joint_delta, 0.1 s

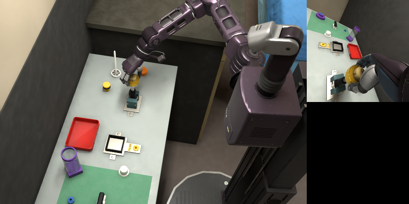R joints 100 77 -123 109 92 -32 -11, 450 -289 172, -1 -1 -100, 79 62 -1, 46, tips 12 9 105, 21 67 105, 5 68 105, -8 34 51, -17 34 46. Torso joints 761. Base. Camera 370 616 1294, -1 -58 -81, -100 -5 4

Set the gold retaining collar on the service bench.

R455473558414754415115485t505542485i497476494m500477492r500500499l500500498 B500500500
